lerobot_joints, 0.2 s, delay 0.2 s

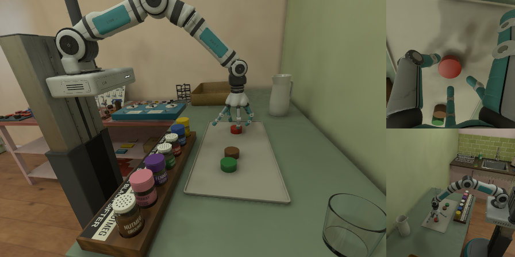R joints -11 64 72 0 44 62, 691 126 57, 0 0 -100, 63 -77 0, 75, tips 0 -46 146, 113 -36 129, 26 37 146, -27 37 147, -109 -35 132. Torso joints 871. Base. Camera 646 -690 390, -19 90 -40, 98 17 -9
{"j1.pos": -11.2, "j2.pos": 63.8, "j3.pos": 72.4, "j4.pos": 0.1, "j5.pos": 43.9, "j6.pos": 61.8, "grip.pos": 47, "thumb_x.pos": 0.0, "thumb_y.pos": -45.5, "thumb_z.pos": 146.4, "index_x.pos": 112.6, "index_y.pos": -36.3, "index_z.pos": 129.1, "middle_x.pos": 26.5, "middle_y.pos": 37.0, "middle_z.pos": 146.4, "ring_x.pos": -26.8, "ring_y.pos": 36.5, "ring_z.pos": 146.6, "little_x.pos": -109.4, "little_y.pos": -35.3, "little_z.pos": 132.4, "t1.pos": 870.6, "forward.pos": 0.0, "left.pos": 0.0, "turn_left.pos": 0.0}

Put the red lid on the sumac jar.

{"j1.pos": -11.1, "j2.pos": 64.4, "j3.pos": 72.0, "j4.pos": 0.1, "j5.pos": 43.6, "j6.pos": 61.7, "grip.pos": 47, "thumb_x.pos": 0.0, "thumb_y.pos": -45.0, "thumb_z.pos": 146.4, "index_x.pos": 112.7, "index_y.pos": -36.3, "index_z.pos": 129.1, "middle_x.pos": 27.2, "middle_y.pos": 36.8, "middle_z.pos": 146.4, "ring_x.pos": -27.0, "ring_y.pos": 36.6, "ring_z.pos": 146.5, "little_x.pos": -112.9, "little_y.pos": -36.4, "little_z.pos": 128.8, "t1.pos": 870.5, "forward.pos": 0.1, "left.pos": 0.0, "turn_left.pos": 0.0}
